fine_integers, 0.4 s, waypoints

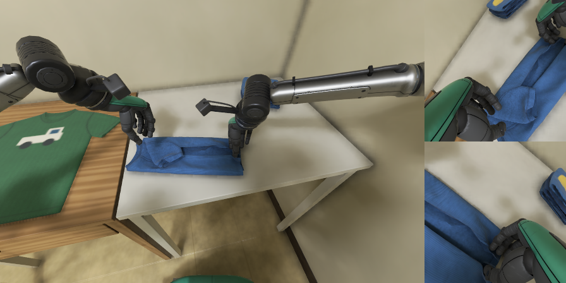R 501 -68 24, -25 0 -97, 97 1 -25, 26, tips 15 27 124, 21 67 125, 4 67 125, -13 68 122, -28 69 110. L 480 180 104, -16 -1 -99, -92 37 14, 20, tips 15 -30 124, 21 -64 126, 4 -64 125, -13 -65 121, -28 -67 110. Base. Head 0 34. Camera 186 0 405, 67 0 -74, 0 -100 0
50145,-6771,2425,-20707,-20999,2680,2558,1477,2652,12401,2070,6713,12531,409,6707,12526,-1255,6801,12188,-2779,6916,10961,47960,17991,10399,16864,-24808,-1213,1953,1477,-2968,12417,2087,-6415,12555,388,-6425,12547,-1257,-6461,12145,-2800,-6668,10951,0,0,0,-6,6013

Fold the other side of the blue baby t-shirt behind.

50112,-6789,3028,-20413,-21427,2636,3001,1477,2352,12401,2168,7104,12527,409,7098,12519,-1255,7101,12188,-2779,7316,10961,47971,18011,10380,16863,-24804,-1214,1961,1499,-2982,12437,2090,-6408,12556,417,-6420,12545,-1254,-6498,12142,-2794,-6677,10950,3,0,-4,-15,6014
